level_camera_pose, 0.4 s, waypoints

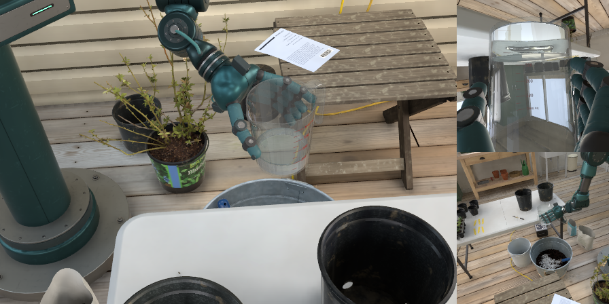R 57 615 697, 69 45 -56, 65 -7 75, 112, tips 0 -72 145, 35 53 147, 12 57 147, -12 58 147, -35 71 148. Camera 1270, -4 70 72, 100 5 0
R514654424569545444565493575112t500500500i500500500m500500500r500500500l500500500

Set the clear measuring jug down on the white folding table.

R505647403556547431577500563096t500522506i500486500m500484501r500484501
